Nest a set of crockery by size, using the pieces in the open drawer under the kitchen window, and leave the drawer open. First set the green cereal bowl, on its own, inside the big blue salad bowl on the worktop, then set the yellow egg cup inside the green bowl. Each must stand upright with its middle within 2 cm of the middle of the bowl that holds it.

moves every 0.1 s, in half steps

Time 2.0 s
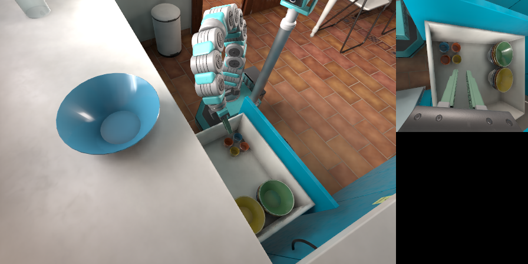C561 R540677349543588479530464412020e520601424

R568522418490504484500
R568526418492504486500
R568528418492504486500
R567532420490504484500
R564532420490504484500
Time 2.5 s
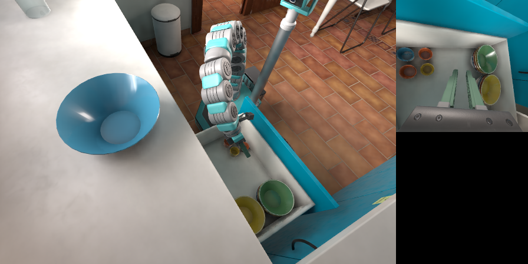C561 R557684328553580472523455414020e522609406

R560530427493504487500
R553528437493504490500
R541520451493504490500
R529512463493504493500
R517508477496502496500
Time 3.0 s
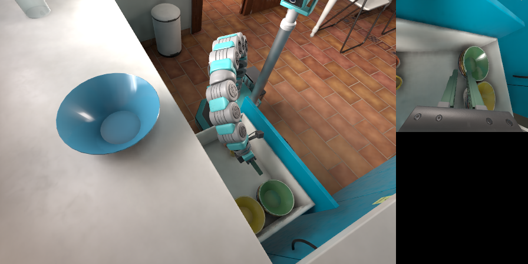C561 R570691311559574467516449415020e526618392

R509502492
R503498497
hold
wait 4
R500496503
hold
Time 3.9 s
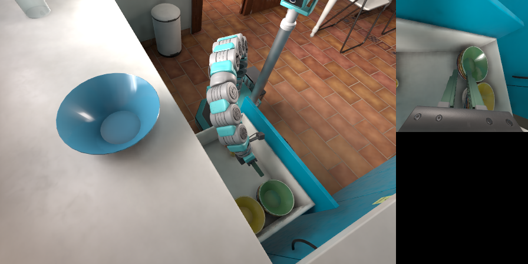C561 R571691310560573467516449416020e526619391

R500498503
hold
hold
R514506497
R530518493
R541528490
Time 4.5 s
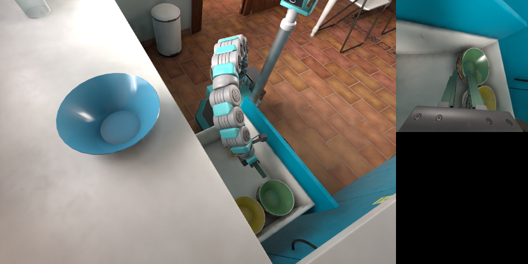C561 R575694309560573467516449415020e528620390

R544532488
R541532488499498499500
R535530490
R526524492
R518518493
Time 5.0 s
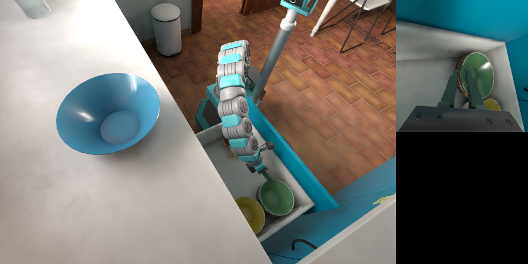C561 R584703305561573467516449416020e533625383

R510510496
R504504499
hold
hold
hold
R501500501499500501480
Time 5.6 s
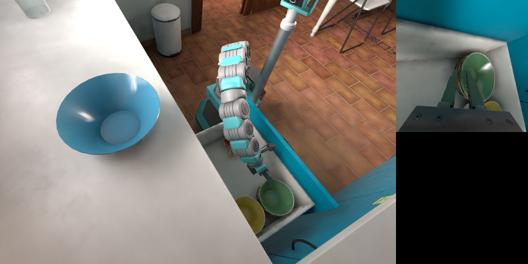C561 R585704305560573467516448416020e534626382

hold
R500498503
hold
hold
hold
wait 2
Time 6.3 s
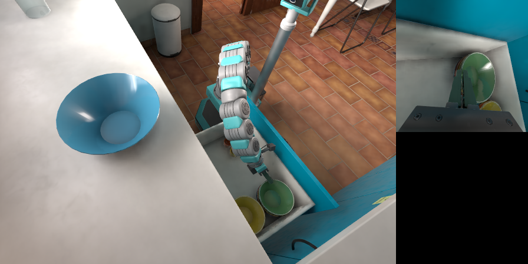C561 R585704305560573467516448416003e534626383

R500494500
R500482500e499488496
R500468500e497474497
R500466503e499472499
R500478503e499484499
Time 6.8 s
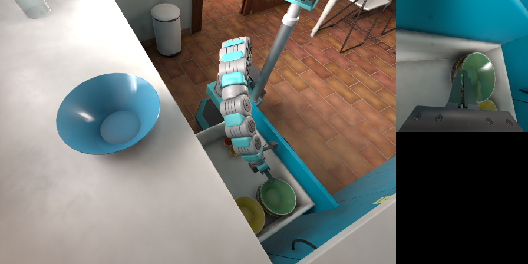C561 R585699305560573467516449416003e534621382

R501488501
hold
hold
hold
R496476504
R493454507499502499500
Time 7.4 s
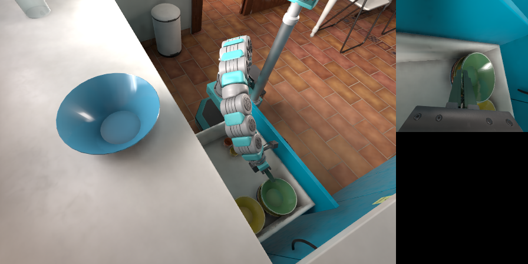C561 R585697305560573467517449416003e534619383

R487434510499504499500
R482422513497506500500
R473410518497514500500
R466404522499524499500
R459404524499530499500
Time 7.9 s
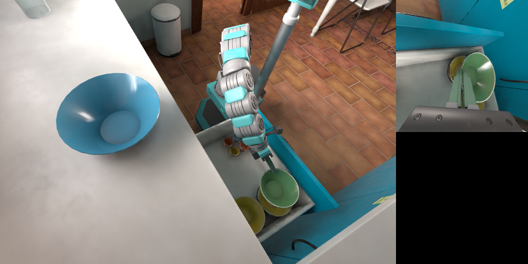C561 R579676309556573460506449414003e534606396

R457404525499532499500
R456408527499532499500
R456406527499530499500
R456408527500530500500
R456406524500532500500
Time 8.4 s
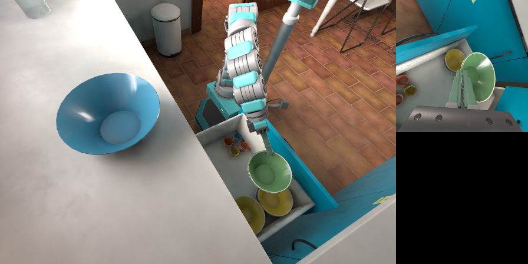C561 R566650316541573446480449416003e540592415

R455404525497532500500
R455406525497532500500
R453408527499532499500
R452408528499532499500
R447408529497532500500
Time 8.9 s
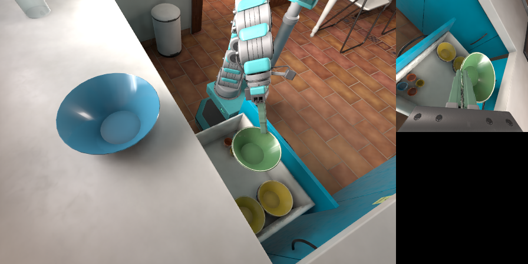C561 R553625324523573436454450427003e547583428

R443412531496532501500
R439414532496532501500
R435420534497532500500
R428424535496532501500
R423428536496532501500
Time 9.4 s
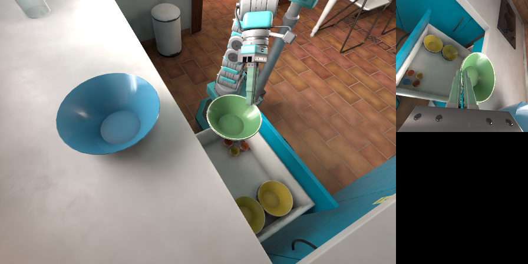C561 R536603333501573431434449445003e550578435

R421432539496530501500
R416440541494530503500
R412446542494530503500
R408450543494530503500
R402458540494530503500
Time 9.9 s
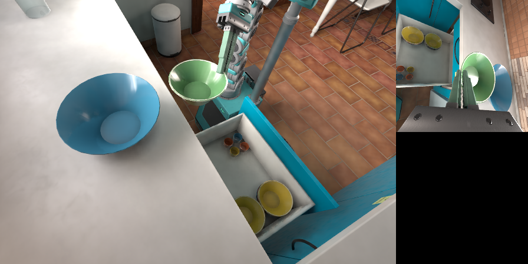C561 R514587345480570432421447469003e546575437

R401460536493528504500
R395466525493526504500
R392470511490526504500
R395480488490522504500
R403490467491518506500
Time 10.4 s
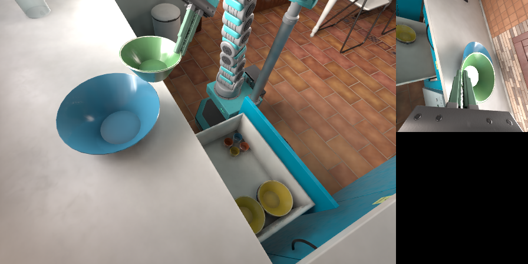C561 R486579349461565434418444493003e533577431

R421498454491512506500
R444504452491506506500
R463504460494502506500
R476502470496500504500
R489500483e500506486
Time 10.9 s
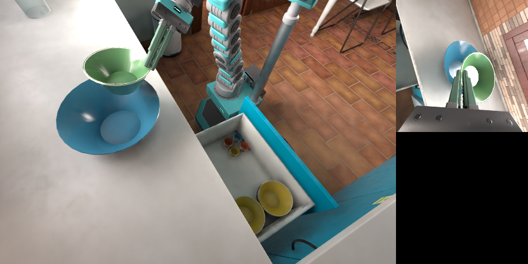C561 R470581337455560434420440500003e521584418

R497498494
hold
R499498501500500503500
R500496503
hold
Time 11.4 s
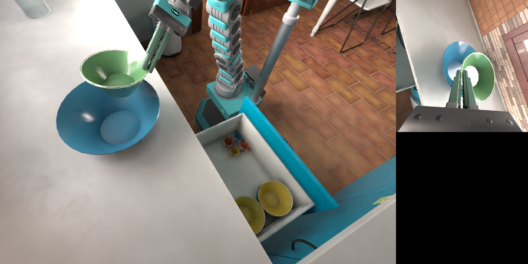C561 R470581336455560434420440500003e522584417

hold
hold
R494508491500500503500
R487520482
R482528476501500501500
R479530473503500500500
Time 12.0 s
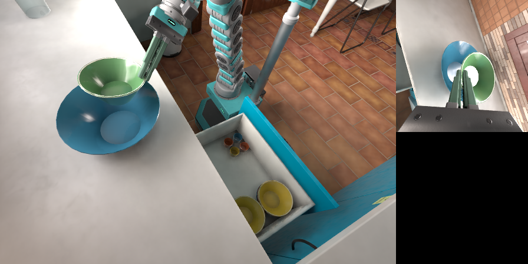C561 R467585332455560434420440500003e522585416

R476542467504500499500
R475548466506500497500
R480550474507500496500
R486548480509500494500
R493540490509500494500
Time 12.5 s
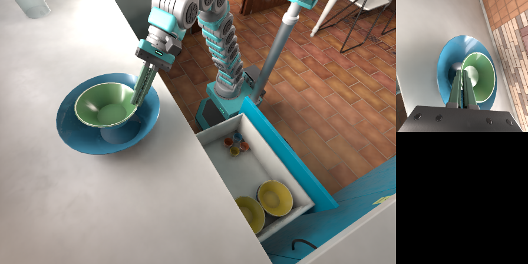C561 R461599324458567439417444496003e515591406

R493536493507500496500
R496530499507500496500
R499520501506500497500
R500512500
R501504501500500500500
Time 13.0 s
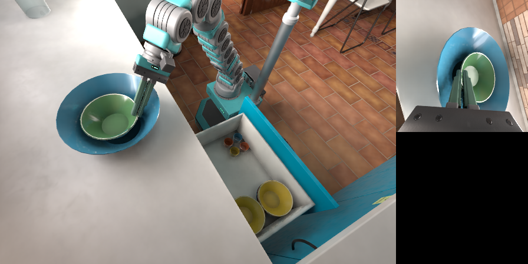C561 R460607322461572443415448492003e512594403

hold
hold
R500498503501500499510e489516477
Re489518474
hold
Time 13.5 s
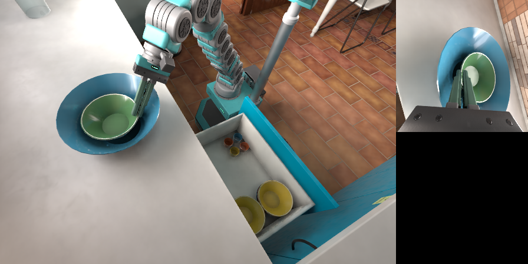C561 R460607322462573443415449492003e511596401

R500498503
hold
hold
hold
R507482507499500501500
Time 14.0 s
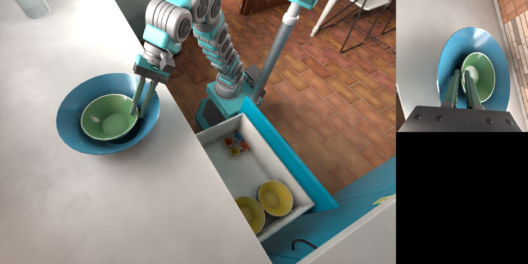C561 R460607322461573443415448492013e511595401

R515468516496500501500
R521460527494500503500
R528444545494500506500
R536442562497498506500
R539446571501498504500
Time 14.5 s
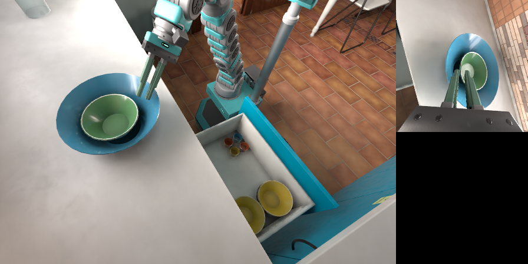C561 R467596331459569440417445493013e519588411

R548456582508496506500
R553478585517494506500
R566502581524492504500
R575524564530492502500
R578544533530492502500
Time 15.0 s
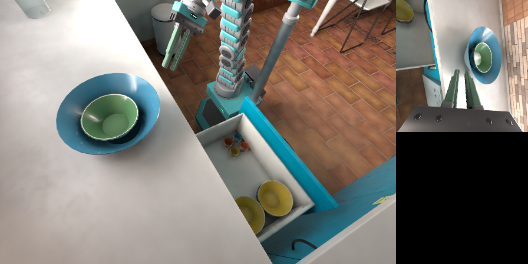C561 R483592351459576450420443479013e534579426

R574564500528492500500
R568572481527494499500
R564574471525496497500
R561574465523494497500
R561572465520494497500
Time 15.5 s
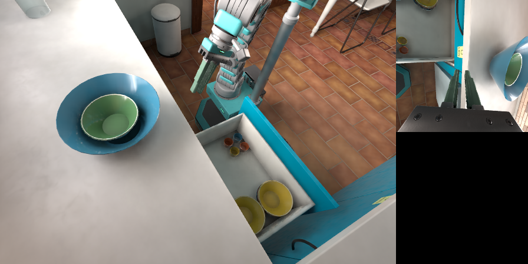C561 R502612346462586467422451462013e546582417

R560572464520496497500
R560572464520496497500
R560576464520494497500
R558576468520494500500
R557576472520494500500
